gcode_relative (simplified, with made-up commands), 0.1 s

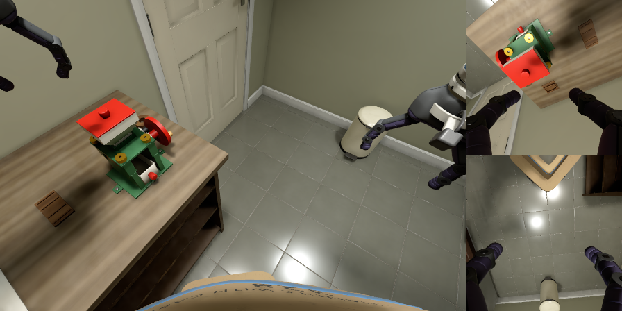R 270 -335 257, 0 0 -100, 78 62 0, 104, tips 0 -61 146, 0 60 147. L 424 263 378, 27 10 -96, -32 95 1, 61, tips 0 39 146, 0 -38 146. Base. Camera 89 -10 572, 59 -7 -80, -13 -99 0

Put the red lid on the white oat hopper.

T1 G91 G1 X0.0 Y0.0 Z0.0 A0.0 B0.0 C0.0 S104.0
T2 G91 G1 X0.2 Y-0.5 Z0.1 A0.0 B0.0 C0.0 S60.4
